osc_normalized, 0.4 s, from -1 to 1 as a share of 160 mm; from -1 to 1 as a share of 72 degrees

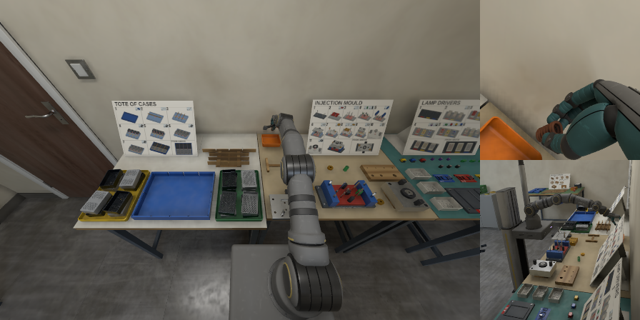R 773 -32 118, 30 -2 -95, 95 -4 30, 10, tips 13 29 104, 20 51 105, 6 52 105. Base. Head 0 48. Camera 19 159 675, 67 0 -74, 0 -100 0

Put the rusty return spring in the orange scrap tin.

[0.003, 0.003, -0.200, 0.000, 0.000, 0.000, 1.00, 0.000, 0.000, 0.000, 0.000, 0.000, 0.000, 0.000, 0.000, 0.000, 0.000, 0.000, 0.000, 0.000, 0.000]
